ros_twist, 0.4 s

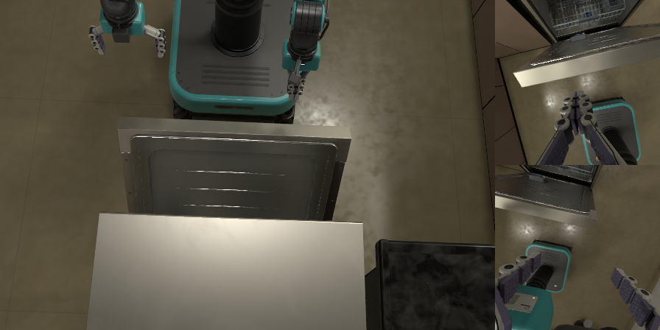R 521 -238 991, 0 0 -100, 0 -100 0, 116. L 529 143 842, 21 0 -98, 0 -100 0, 0. Camera 1224 -13 2239, -34 3 -94, -3 100 4

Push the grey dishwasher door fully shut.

right_twist: {linear: {x: 0.078, y: 0.001, z: -0.047}, angular: {x: 0.01, y: -0.38, z: 0.00}}
right_gripper: {position: 0.043}
left_twist: {linear: {x: 0.017, y: -0.045, z: -0.190}, angular: {x: 0.00, y: -0.23, z: 0.00}}
left_gripper: {position: 0.000}
